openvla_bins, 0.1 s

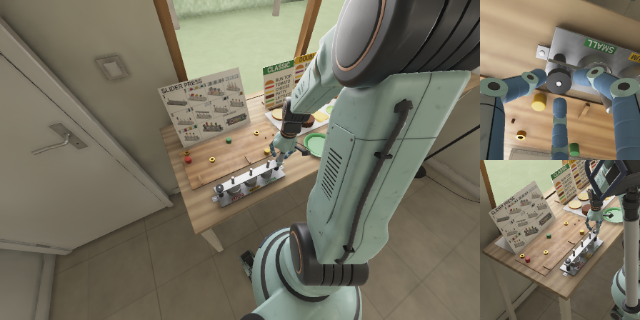R 174 -9 700, 0 58 81, -97 20 -14, 36, tips 0 -26 147, 22 13 147, -23 13 147. Base. Head -30 55. Camera 670, 0 -58 -82

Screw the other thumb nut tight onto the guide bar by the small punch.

128 128 129 128 104 94 64 128 128 128 128 128 128 128 128 128 128 128 128 128 128
